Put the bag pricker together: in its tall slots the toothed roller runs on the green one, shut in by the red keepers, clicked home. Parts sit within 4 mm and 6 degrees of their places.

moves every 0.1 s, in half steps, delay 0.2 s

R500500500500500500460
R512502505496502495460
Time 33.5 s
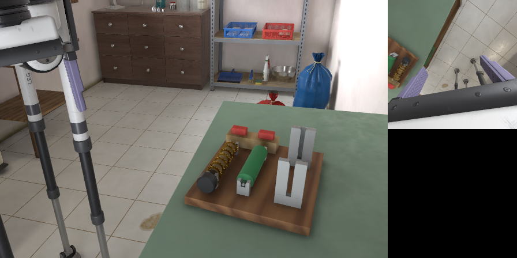C526 R442549355511599496413508452110e352517381

R530504510492508486460
R558508521487514475500
R585510530483520461460
R604514538479526456466
R612516544480528451500
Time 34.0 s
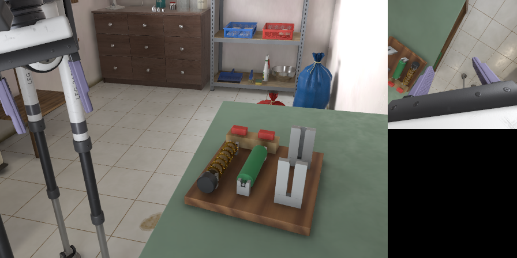C526 R453551359526596486411518459070e352519380

R613518550483528453500
R612520552487528454500e544500471
R611522556495528458500e570496460
R608528559502528462500e589498453
R603534565513526472500
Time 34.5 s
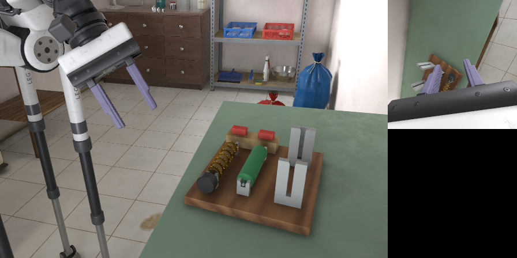C526 R480555371553577465415548476046e361520374

R598542568523524479500
R591552572530522490500
R582562573532522497500
R577568574533520507500
R570574572533520514500
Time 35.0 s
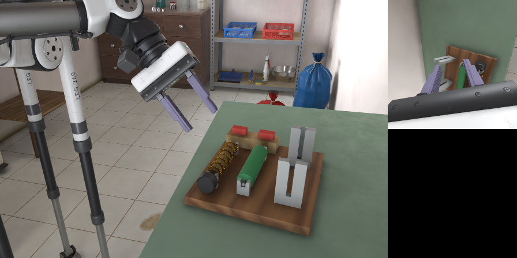C526 R502565386558574467422562501046e384521365

R565580571530520519500
R559582571529520523500
R548570561525516522500
R536554546520512519500
R520532526511508511500
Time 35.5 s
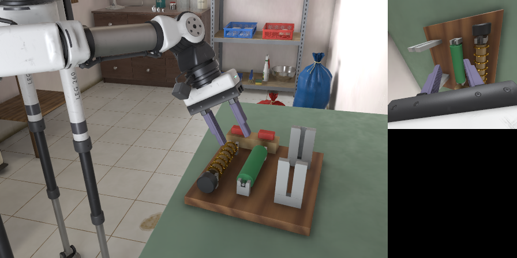C526 R520586405540590481416544533046e424530363

R508514512
hold
R500498500500498500500
hold
hold
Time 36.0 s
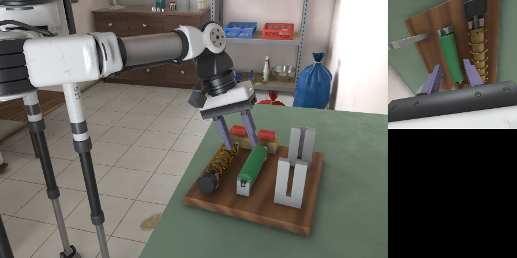C526 R523590409534593485415538538046e430532364

R508518498
R517536493
R525556491
R526562489e520524505
R521554492e516520504
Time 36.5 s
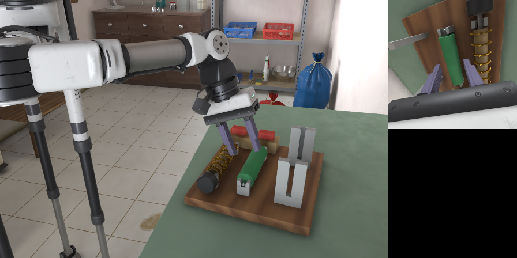C526 R526596407534593485415537537046e432535365

R515538494e511518503
R508520498
hold
hold
hold
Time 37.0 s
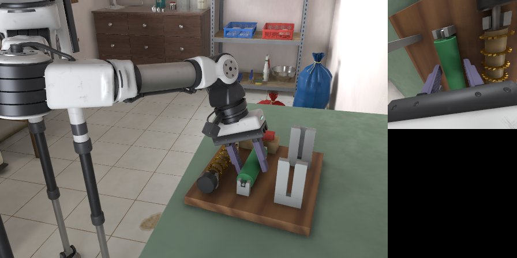C526 R529605406534593485415537537046e434539365

R500500500500498500460
R500500500500498500460
R500500500500500500460
hold
R500500500500500500460
R500500500500500500490
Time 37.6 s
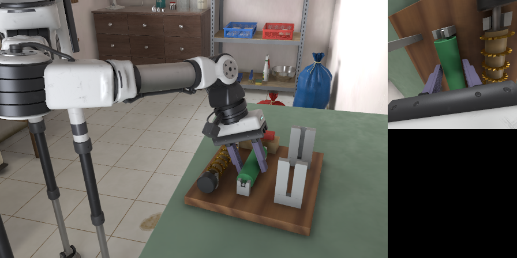C526 R529605406534593485415537537035e434539365

R500500500500500500490
R500500500500500500490
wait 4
R500482500
R502460499
R507430496499500496500
R515410494496500495500
R534406487495500491500
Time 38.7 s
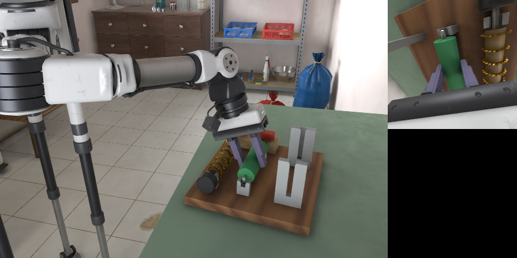C526 R529598406535592485415538537035e434536365

R552416479495500491500
R574446467497500490500
R581474463498500492500
R570494468498500492500
R550500478
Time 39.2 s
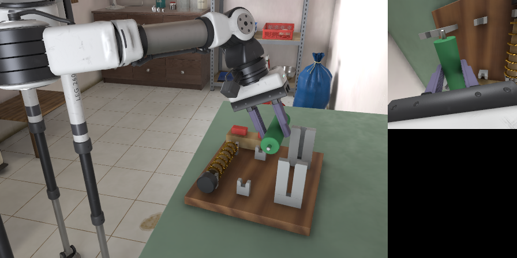C526 R541581401540590482418544536035e437529368

R526500489
hold
hold
hold
R498512499
R498526499
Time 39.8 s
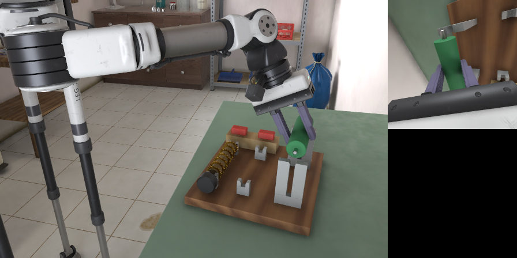C526 R550581397543588482419547535035e443531370

R498536499500502500500
R500536500
R500546500
R500560500
R500568500
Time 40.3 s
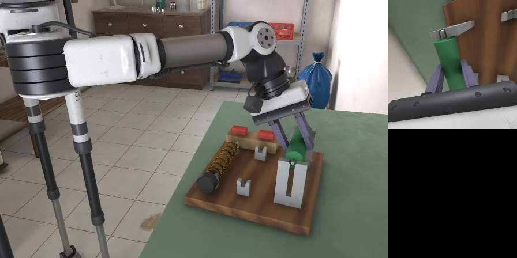C526 R550588397543588481419547536035e443535369

R500564500
R498546501
R500530500
R500514500
hold
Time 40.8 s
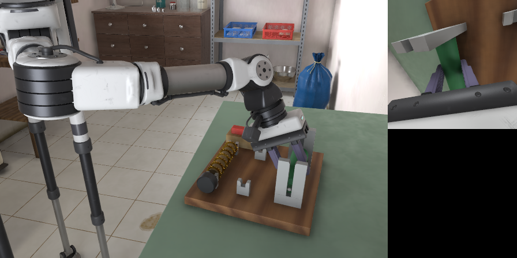C526 R550603397543588481419547536035e444542369

hold
R500500500500500500514
hold
hold
hold
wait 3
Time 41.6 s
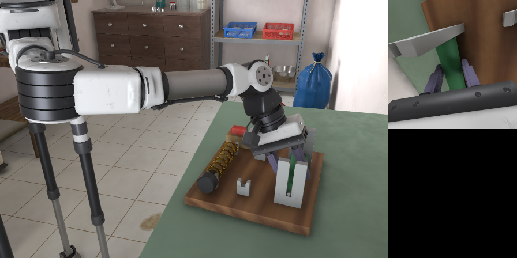C526 R550604397543588481419547536049e444542369

hold
R491482505
R479464508
R457444518e473456491
R436440530501500504500e461452488
R418446541502500506500
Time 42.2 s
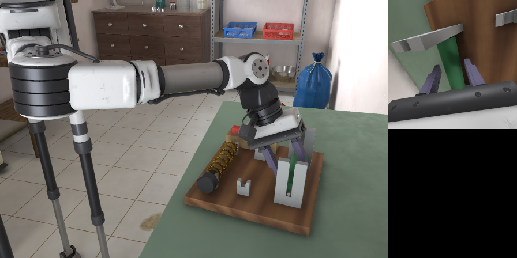C526 R546598399543588481419547536049e441538368

R405462547502500508500
R399472549505500509500
R399476549505500509500
R405494547505500509500
R414516542502500508500
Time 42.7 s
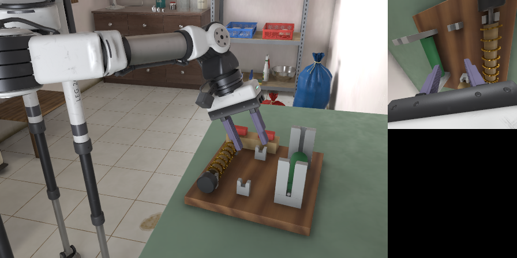C526 R523588410538591483417542537049e429530365

R440534529
R467540515
R489528505
hold
hold
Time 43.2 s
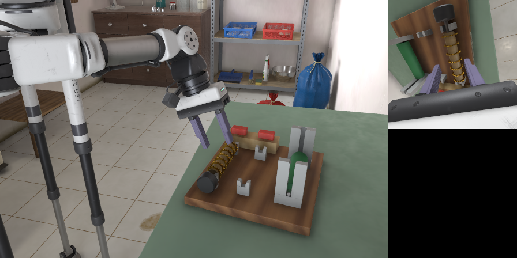C526 R510594416535592484416539537049e424531363

R500500500
hold
R504514499
R512536497
R517550495501500502500
R519550493
R513536494
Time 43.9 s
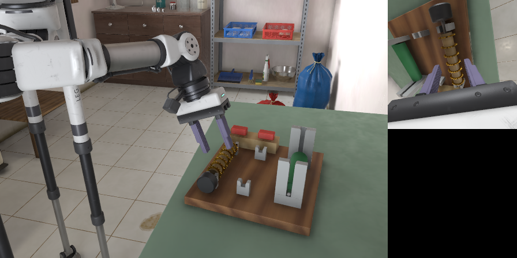C526 R511599416535592484415538537049e426535363

R505520496
Re499496498
hold
hold
R501502502500500500460
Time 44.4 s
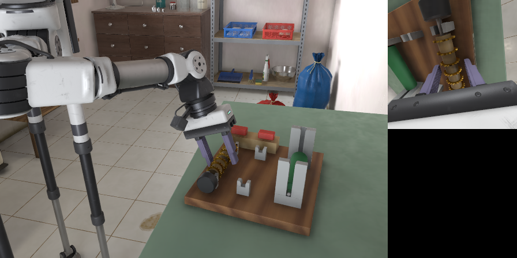C526 R513605415534593484415538537049e428537363

R500500500500500500460
R500498500500500500460
R500498500500500500460
hold
hold
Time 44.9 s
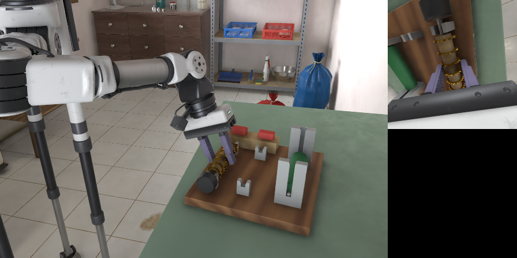C526 R514605415534593484415538537035e428537363

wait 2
R500480500
R505460496
R524436489499500498500
R544424479499500496500
R563420472496500495500
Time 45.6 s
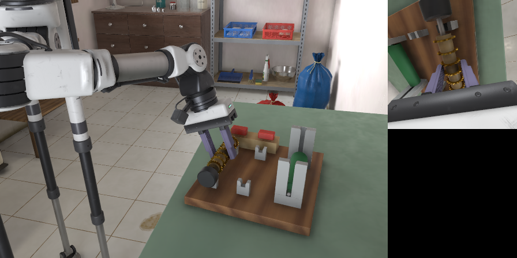C526 R514600415534593484415538537035e428535363

R574426467496500493500
R585440464496500493500
R593456460497500490500
R596476459498500492500
R592492458496500493500
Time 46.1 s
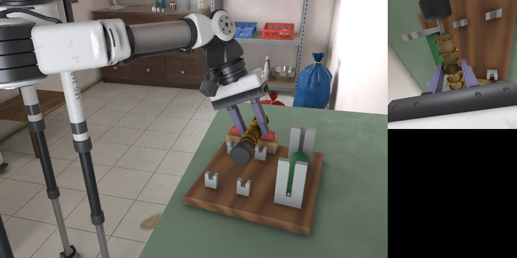C526 R534582406539590482417543536035e435528367

R574500467496500495500
R550502478
R526502489
R509500495499500498500
hold
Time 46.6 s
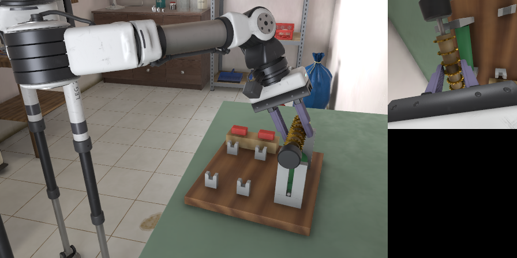C526 R550581399542589481419546536035e443530370

hold
R498514499498500501500
R497526497
R498534499498502501500
R500532500
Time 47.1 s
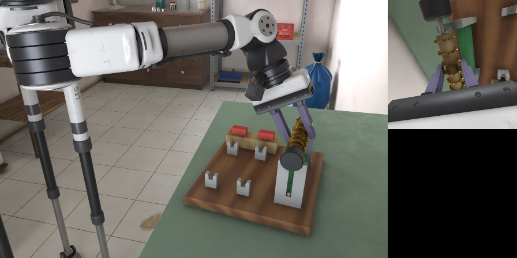C526 R550584398543588480419547535035e444531370

R501540502
R500546500
R498542501
R498528501
R500512500
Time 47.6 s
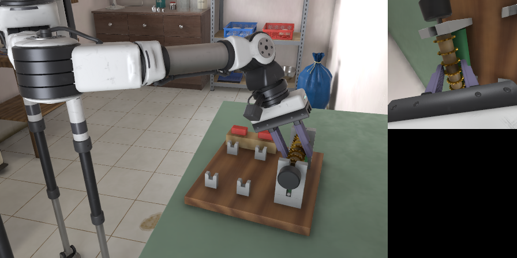C526 R550594398543588480419547536035e444536370

hold
hold
hold
R500500500500500500512
hold
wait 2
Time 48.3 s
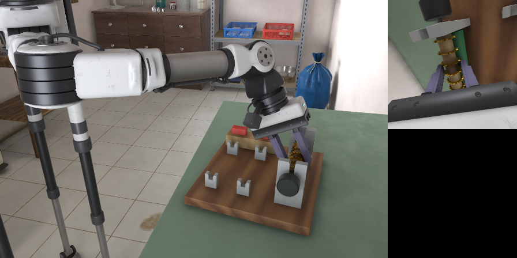C526 R550595398543588480419547536035e445537370

hold
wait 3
R489480505
R478460512498496501500e484468496
R464442529490486501500
R458442545478474504500
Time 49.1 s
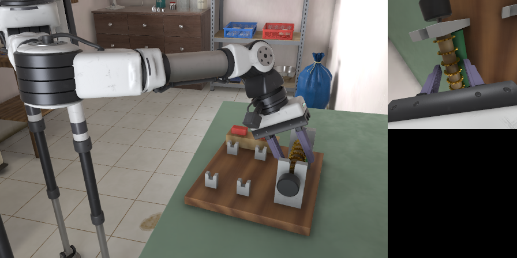C526 R550595398543588480419547536047e444537370

R458458559468462505500
R466480563462454506500
R469492567460450507500
R471494566460448507500
R471496566460450507500
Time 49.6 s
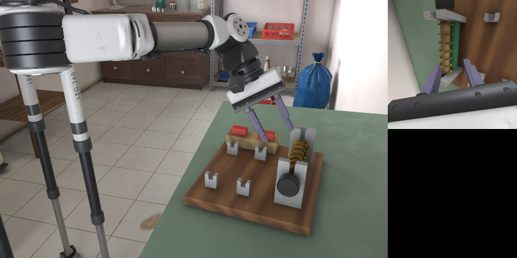C526 R540583412547584472413549500047e443522372

R470500564460450507500e524482518
R472506564460450507500e527498515
R474510563462450506500
R474514563460450507500e533500520
R474516563460450507500e534508518
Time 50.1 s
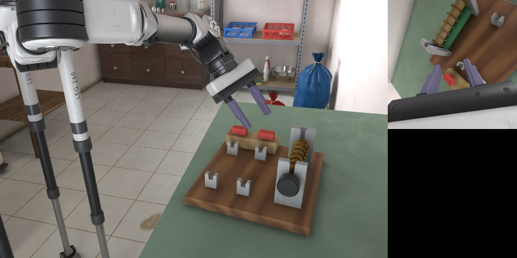C526 R533583426555577467420536452047e447518375

R473522561460450507500e538504525
R476522556464452506500
R480518547470462504500
R486512533478474504500e521500515
R495506518488486503500e512510505
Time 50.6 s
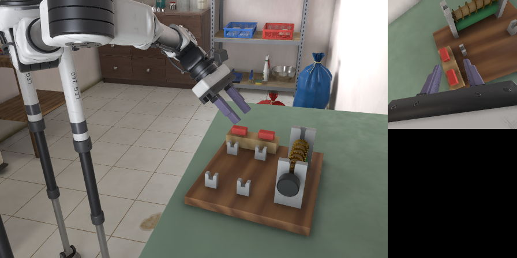C526 R526588443566568469452507413047e457516383

R498502507
hold
hold
hold
R504516499502500499491
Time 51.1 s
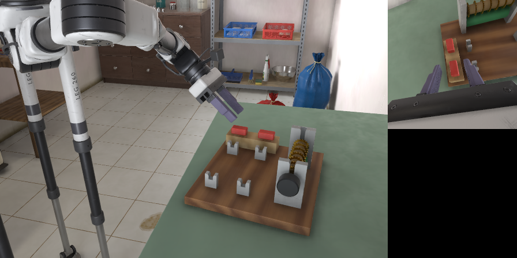C526 R525589446568567470460499409047e459518384

R508530498
R510538497
R512538497
R512532497
R510524497
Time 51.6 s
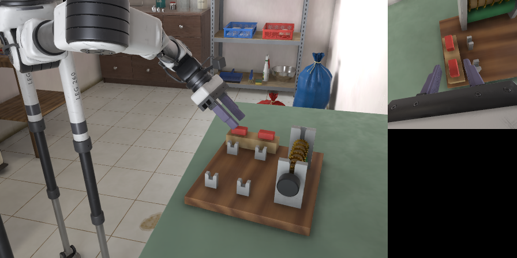C526 R527595446568567470460500409038e461522384

R505514496
hold
hold
hold
R500500500500500500462
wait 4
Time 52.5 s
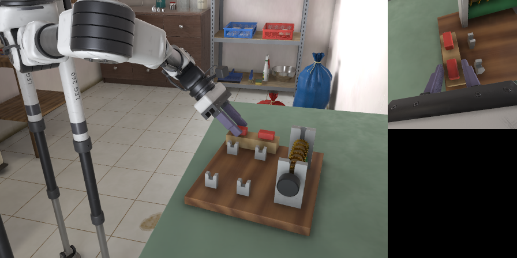C526 R528599445568567470460500409038e462525384

hold
hold
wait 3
R500482500
R500462500e490470501
R503440497
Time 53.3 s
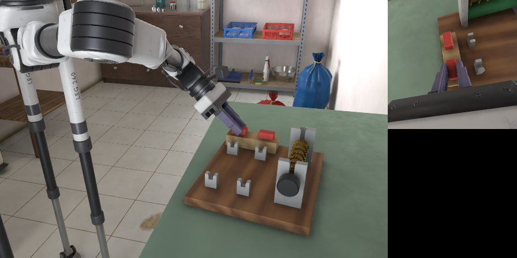C526 R528599445568567470460500409019e461524383

R510428491
R523418479e464486477
R537414467e461494473
R553426450
R564444439
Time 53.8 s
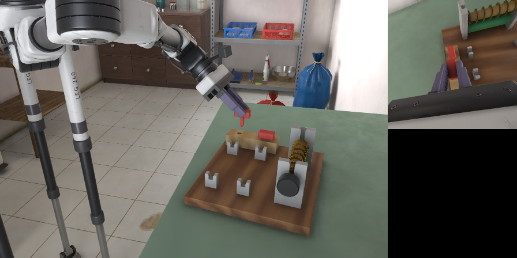C526 R531582443568567470460500409019e454518380

R574470432
R578490429
R578502429
R573504432e501514496
R558504447e504510499
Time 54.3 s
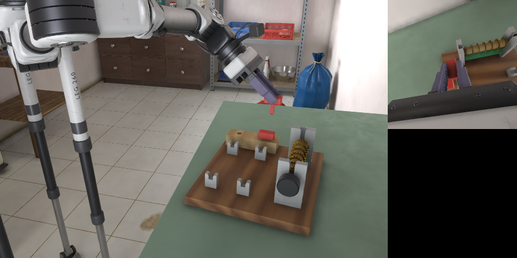C526 R546572429568567470459500409019e450517377

R539504462e504508501
R520504482
hold
hold
hold
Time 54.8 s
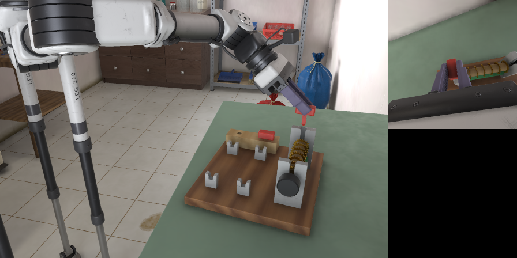C526 R559573416568567470460500409019e450520377

R500500500
R500502500
R500514500
R500530500
R500544500
R502548499
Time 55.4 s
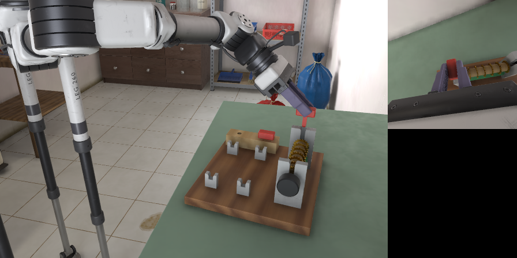C526 R559576416568567470459500409019e451522376

R504542499
R505532496
R506526498
hold
hold
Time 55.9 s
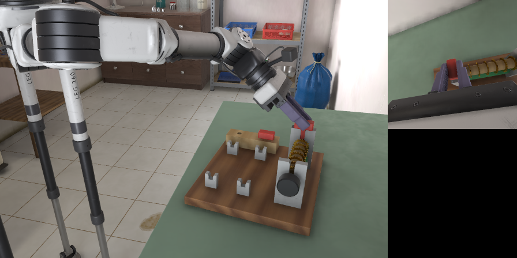C526 R559582416568566470459500409019e452526376

R502512499501500502500
R500500500
R498498501
hold
hold
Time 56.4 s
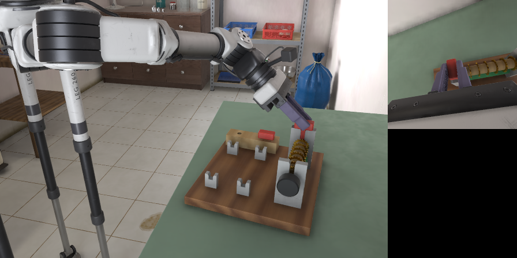C526 R559582416568566470459500409019e452526376

R500498500501500502519
hold
hold
hold
hold
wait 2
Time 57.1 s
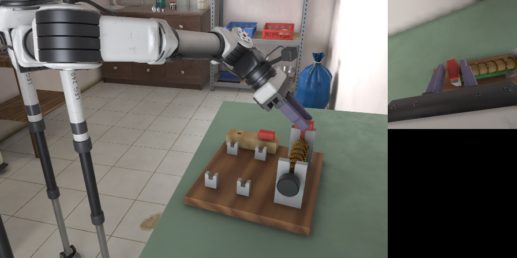C526 R559581416568567470459500409038e452525376

hold
R484484509e492480500
R466472520
R447476548
R438498575
R438528592
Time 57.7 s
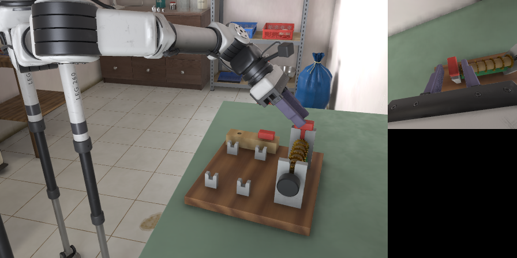C526 R554578419568567470459500409038e450521376

R446548590e545514527
R460556567
R476548540
R488530518
hold
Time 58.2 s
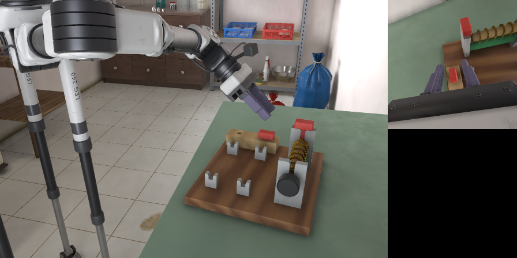C526 R542586438568567470459500409038e458525381

hold
hold
R503514497
R509528495
R513538494
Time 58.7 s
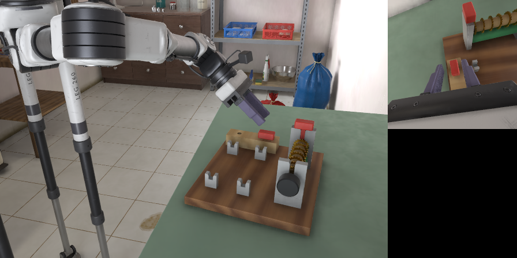C526 R541589440568567470459500409038e459526381

R513538494
R511532495
R508526498
R506514498
hold
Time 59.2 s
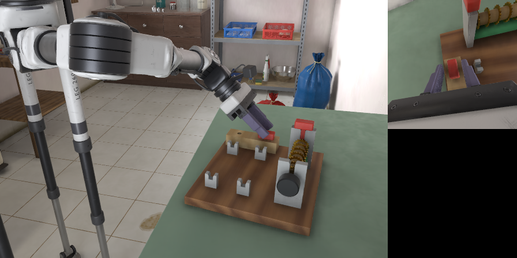C526 R544598438568567470459500409038e461532381

hold
hold
R500500500501500502462
hold
hold
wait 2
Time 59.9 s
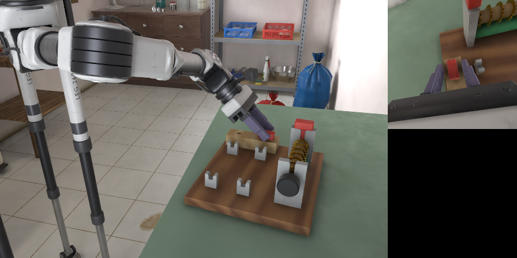C526 R544599438567568470459500409038e461532381

hold
hold
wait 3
R500480500
R499460498e491470498
R500436492e482456495
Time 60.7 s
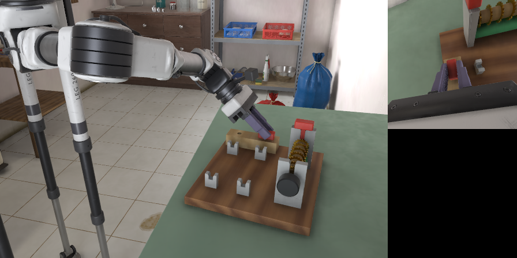C526 R544599438567568470459500409019e461532381

R500424484e472452489
R501414466e458450483
R500412448e443452474
R498424424500500500500e426460465
R493444407e417472461
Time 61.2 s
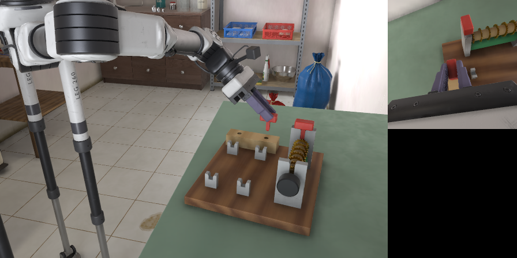C526 R544581434567568470459500409019e452520378

R492470394e414488459
R492490390e419502462
R496500387e424512465
R500504388e432514471
R504506389e444516478
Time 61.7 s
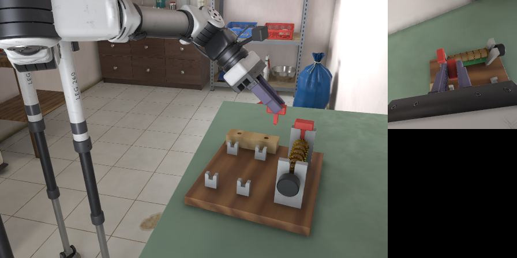C526 R542571409567568470460500409019e432517369

R509506396e454512484
R508506417
R507504444
R505502472
R501500489
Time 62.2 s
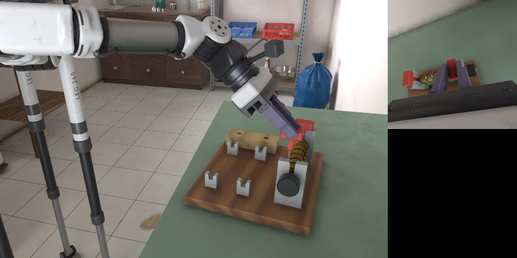C526 R544572384567568470460500409019e422520365

hold
hold
hold
R500514500
R498532501
R500546500
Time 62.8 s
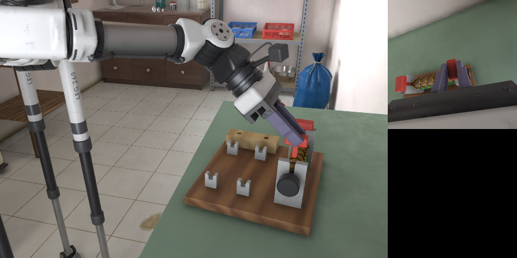C526 R544572382567568470460500409019e422521365

R502550499
R504544499
R506534498
R508526498
R508526498
